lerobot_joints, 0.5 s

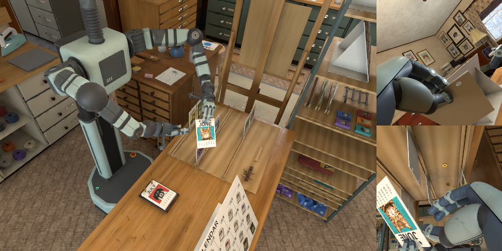R joints 112 15 23 108 -33 10 144, 513 36 251, 71 70 1, -41 43 -81, 14, tips 13 26 104, 20 52 105, 6 53 105, -8 33 55. L joints 99 46 33 93 -47 -12 -75, 560 115 275, 30 -70 -65, -50 47 -73, 0, tips 13 -35 104, 20 -44 105, 5 -45 105, -9 -36 47. Torso joints 821. Base. Camera 915 -620 1048, -37 61 -71, 83 55 4
{"right_j1.pos": 112.2, "right_j2.pos": 15.1, "right_j3.pos": 23.1, "right_j4.pos": 108.4, "right_j5.pos": -32.7, "right_j6.pos": 9.7, "right_j7.pos": 143.8, "right_grip.pos": 17, "right_thumb_x.pos": 12.9, "right_thumb_y.pos": 26.0, "right_thumb_z.pos": 104.0, "right_index_x.pos": 19.5, "right_index_y.pos": 52.3, "right_index_z.pos": 105.4, "right_middle_x.pos": 5.5, "right_middle_y.pos": 52.6, "right_middle_z.pos": 105.0, "right_ring_x.pos": -8.2, "right_ring_y.pos": 33.3, "right_ring_z.pos": 55.1, "left_j1.pos": 99.0, "left_j2.pos": 45.6, "left_j3.pos": 32.9, "left_j4.pos": 93.0, "left_j5.pos": -46.9, "left_j6.pos": -11.7, "left_j7.pos": -75.4, "left_grip.pos": 0, "left_thumb_x.pos": 12.8, "left_thumb_y.pos": -35.0, "left_thumb_z.pos": 104.0, "left_index_x.pos": 20.2, "left_index_y.pos": -44.5, "left_index_z.pos": 105.3, "left_middle_x.pos": 5.2, "left_middle_y.pos": -44.7, "left_middle_z.pos": 104.9, "left_ring_x.pos": -8.5, "left_ring_y.pos": -36.0, "left_ring_z.pos": 46.5, "t1.pos": 821.1, "forward.pos": 0.0, "left.pos": 0.0, "turn_left.pos": 0.0}

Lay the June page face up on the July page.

{"right_j1.pos": 113.0, "right_j2.pos": 11.0, "right_j3.pos": 29.0, "right_j4.pos": 106.1, "right_j5.pos": -27.2, "right_j6.pos": 13.6, "right_j7.pos": 154.4, "right_grip.pos": 17, "right_thumb_x.pos": 12.9, "right_thumb_y.pos": 25.8, "right_thumb_z.pos": 104.0, "right_index_x.pos": 19.5, "right_index_y.pos": 52.7, "right_index_z.pos": 105.4, "right_middle_x.pos": 5.5, "right_middle_y.pos": 52.5, "right_middle_z.pos": 105.0, "right_ring_x.pos": -8.2, "right_ring_y.pos": 33.0, "right_ring_z.pos": 54.5, "left_j1.pos": 92.5, "left_j2.pos": 42.8, "left_j3.pos": 36.5, "left_j4.pos": 82.1, "left_j5.pos": -52.6, "left_j6.pos": -19.3, "left_j7.pos": -72.4, "left_grip.pos": 0, "left_thumb_x.pos": 13.8, "left_thumb_y.pos": -49.0, "left_thumb_z.pos": 99.0, "left_index_x.pos": 18.1, "left_index_y.pos": -36.0, "left_index_z.pos": 102.2, "left_middle_x.pos": 4.6, "left_middle_y.pos": -38.3, "left_middle_z.pos": 101.6, "left_ring_x.pos": -8.5, "left_ring_y.pos": -36.1, "left_ring_z.pos": 46.5, "t1.pos": 821.1, "forward.pos": -0.1, "left.pos": 0.0, "turn_left.pos": 0.0}
